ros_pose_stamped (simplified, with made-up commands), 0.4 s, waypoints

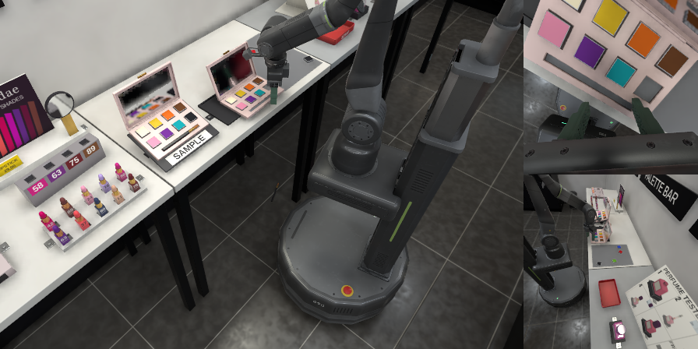R 371 -28 890, 0 0 -100, 42 -91 0, 60. Camera -49 921 1708, 28 -58 -77, -89 -45 1
pose: {position: {x: 0.3714, y: -0.0282, z: 0.8903}, orientation: {x: 0.977, y: 0.215, z: 0.000, w: 0.001}}
gripper: {position: 0.0600}

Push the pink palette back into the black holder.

pose: {position: {x: 0.3715, y: -0.0282, z: 0.8900}, orientation: {x: 0.977, y: 0.215, z: 0.000, w: 0.001}}
gripper: {position: 0.0602}
